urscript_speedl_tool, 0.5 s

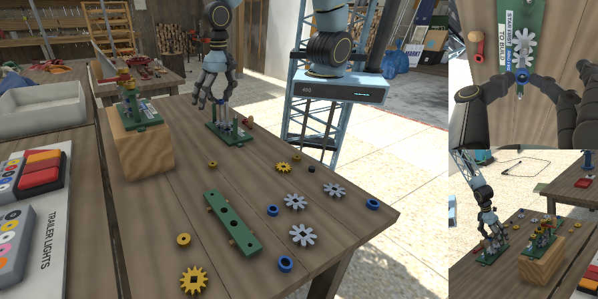R -23 292 869, 0 100 0, -86 0 -51, 21, tips 0 -25 175, 30 95 176, 0 19 177, -30 94 176. Base. Camera 436, -1 52 85, 100 2 0

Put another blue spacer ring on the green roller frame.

speedl(in_tool([0.001, 0.001, 0.116, 0.00, 0.00, 0.00]), a=5)
rq_move(245)
set_thumb([0.000, 0.000, 0.000])
set_index([0.000, 0.000, 0.000])
set_middle([0.000, -0.002, -0.001])
set_ring([0.000, 0.000, 0.000])
set_base([0.000, 0.000, 0.000])
